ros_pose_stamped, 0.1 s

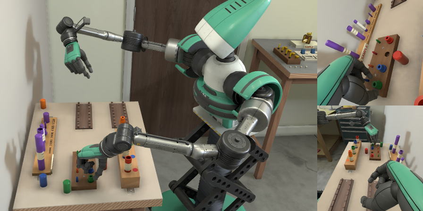R 530 -270 186, -48 31 -82, 53 85 0, 21, tips 15 22 124, 15 72 126, 7 43 74, -10 40 66, -22 39 60. L 671 158 44, 17 4 -98, -47 88 -5, 14, tips 15 -26 125, 15 -68 125, 6 -43 73, -10 -40 66, -22 -39 60. Base. Camera 956 1001 843, -45 -73 -51, -88 47 9
right_pose: {position: {x: 0.5298, y: -0.2701, z: 0.1860}, orientation: {x: -0.264, y: -0.917, z: -0.084, w: 0.288}}
right_gripper: {position: 0.0207}
right_thumb: {thumb_x: 0.0150, thumb_y: 0.0220, thumb_z: 0.1242}
right_index: {index_x: 0.0151, index_y: 0.0720, index_z: 0.1257}
right_middle: {middle_x: 0.0067, middle_y: 0.0434, middle_z: 0.0739}
right_ring: {ring_x: -0.0102, ring_y: 0.0401, ring_z: 0.0660}
right_little: {little_x: -0.0215, little_y: 0.0392, little_z: 0.0596}
left_pose: {position: {x: 0.6705, y: 0.1583, z: 0.0439}, orientation: {x: -0.242, y: 0.966, z: -0.002, w: 0.089}}
left_gripper: {position: 0.0140}
left_thumb: {thumb_x: 0.0147, thumb_y: -0.0264, thumb_z: 0.1247}
left_index: {index_x: 0.0151, index_y: -0.0678, index_z: 0.1254}
left_middle: {middle_x: 0.0062, middle_y: -0.0430, middle_z: 0.0734}
left_ring: {ring_x: -0.0103, ring_y: -0.0400, ring_z: 0.0659}
left_little: {little_x: -0.0216, little_y: -0.0387, little_z: 0.0598}
base: {forward: 0.0000, left: 0.0000, turn_left: 0.000}

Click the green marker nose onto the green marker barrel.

right_pose: {position: {x: 0.5298, y: -0.2700, z: 0.1860}, orientation: {x: -0.264, y: -0.917, z: -0.085, w: 0.288}}
right_gripper: {position: 0.0206}
right_thumb: {thumb_x: 0.0153, thumb_y: 0.0223, thumb_z: 0.1242}
right_index: {index_x: 0.0155, index_y: 0.0725, index_z: 0.1249}
right_middle: {middle_x: 0.0067, middle_y: 0.0435, middle_z: 0.0741}
right_ring: {ring_x: -0.0103, ring_y: 0.0401, ring_z: 0.0652}
right_little: {little_x: -0.0212, little_y: 0.0392, little_z: 0.0598}
left_pose: {position: {x: 0.6710, y: 0.1583, z: 0.0329}, orientation: {x: -0.242, y: 0.966, z: -0.002, w: 0.089}}
left_gripper: {position: 0.0075}
left_thumb: {thumb_x: 0.0152, thumb_y: -0.0331, thumb_z: 0.1232}
left_index: {index_x: 0.0156, index_y: -0.0626, index_z: 0.1244}
left_middle: {middle_x: 0.0064, middle_y: -0.0432, middle_z: 0.0734}
left_ring: {ring_x: -0.0103, ring_y: -0.0404, ring_z: 0.0649}
left_little: {little_x: -0.0209, little_y: -0.0392, little_z: 0.0589}
base: {forward: -0.0001, left: -0.0001, turn_left: 0.000}
